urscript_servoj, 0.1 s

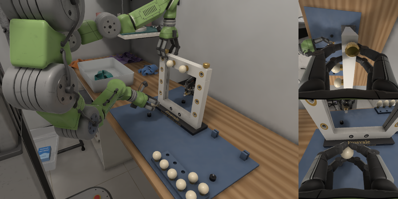R joints -48 -23 40 70 115 62 -43, 504 52 884, 83 3 -56, 4 -100 0, 0, tips 22 -7 143, 18 8 143, -18 2 141, -18 -7 143. L joints -8 29 62 22 120 147 -48, 622 119 1108, 2 0 -100, 100 6 2, 26, tips 19 23 144, 18 -19 143, -18 -19 143, -18 24 144. Torso joints 791. Base. Camera 40 -646 1391, 46 74 -50, 86 -52 2
servoj([-0.8410, -0.3935, 0.7023, 1.2180, 2.0063, 1.0824, -0.7519]) # right
rq_move(255) # right
set_thumb([0.022, -0.007, 0.143]) # right
set_index([0.018, 0.008, 0.143]) # right
set_middle([-0.018, 0.002, 0.141]) # right
set_ring([-0.018, -0.007, 0.143]) # right
servoj([-0.1437, 0.5078, 1.0850, 0.3883, 2.0996, 2.5669, -0.8383]) # left
rq_move(202) # left
set_thumb([0.019, 0.023, 0.144]) # left
set_index([0.018, -0.019, 0.143]) # left
set_middle([-0.018, -0.019, 0.143]) # left
set_ring([-0.018, 0.024, 0.144]) # left
set_torso([0.791])
set_base([0.000, 0.000, 0.0000])

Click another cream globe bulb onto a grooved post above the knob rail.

servoj([-0.9572, -0.1398, 0.4965, 1.0376, 1.6442, 1.0328, -0.3648]) # right
set_thumb([0.018, 0.024, 0.120]) # right
set_index([0.018, -0.037, 0.104]) # right
set_middle([-0.018, -0.035, 0.108]) # right
set_ring([-0.018, 0.036, 0.105]) # right
servoj([-0.1415, 0.5106, 1.0503, 0.3905, 2.1141, 2.5532, -0.8289]) # left
rq_move(231) # left
set_thumb([0.019, -0.017, 0.122]) # left
set_index([0.018, 0.028, 0.110]) # left
set_middle([-0.018, 0.027, 0.112]) # left
set_ring([-0.018, -0.028, 0.109]) # left
set_base([0.000, 0.000, 0.0005])
